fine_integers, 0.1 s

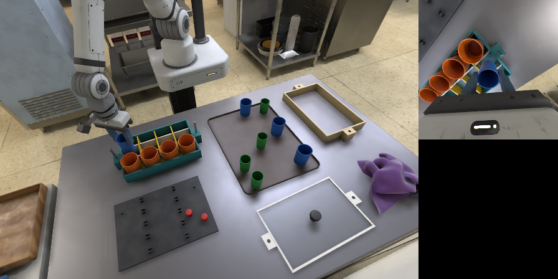R 432 -311 113, 0 0 -100, -61 -80 0, 46. Base. Camera 990 -162 649, -62 17 -76, 35 93 -7
43173,-31117,11343,-29733,10035,-59,4575,0,0,0

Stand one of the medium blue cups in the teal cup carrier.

43217,-31211,10424,-29728,10034,-50,3316,15,-1,0
